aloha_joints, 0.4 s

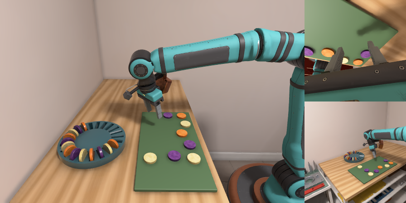R joints 6 11 90 -11 91 139, 713 -113 87, -22 -17 -96, 59 -81 1, 58. Base. Camera 757 516 455, -5 -89 -45, -100 5 1
[0.106, 0.187, 1.576, -0.195, 1.582, 2.424, 0.53, 0.000, 0.000, 0.000]

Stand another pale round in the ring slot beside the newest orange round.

[0.057, 0.120, 1.756, -0.398, 1.766, 2.476, 0.53, 0.000, 0.000, 0.000]
